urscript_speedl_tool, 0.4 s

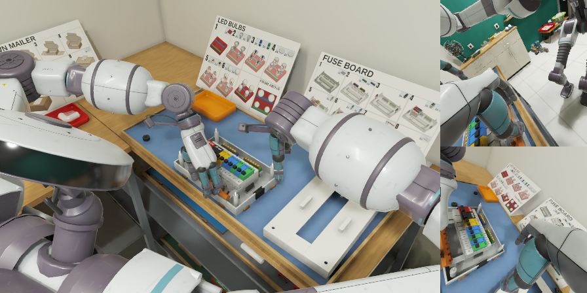R 122 662 710, 0 100 -1, 22 1 98, 60, tips 21 3 153, 21 113 155, 9 54 92. L -94 756 728, 0 100 0, -56 0 83, 55, tips 24 -21 154, 34 -96 154, 9 -96 154. Camera 824, -4 65 76, 100 6 0

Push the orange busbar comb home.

speedl(in_tool([0.000, 0.000, 0.000, 0.00, 0.00, 0.00]), a=5) # right
rq_move(126) # right
set_thumb([0.000, 0.000, 0.000]) # right
set_index([0.000, 0.000, 0.000]) # right
set_middle([0.000, 0.000, 0.000]) # right
speedl(in_tool([-0.016, 0.003, -0.010, 0.00, 0.00, 0.00]), a=5) # left
rq_move(133) # left
set_thumb([0.006, -0.002, -0.002]) # left
set_index([0.000, 0.000, 0.000]) # left
set_middle([0.000, 0.000, 0.000]) # left
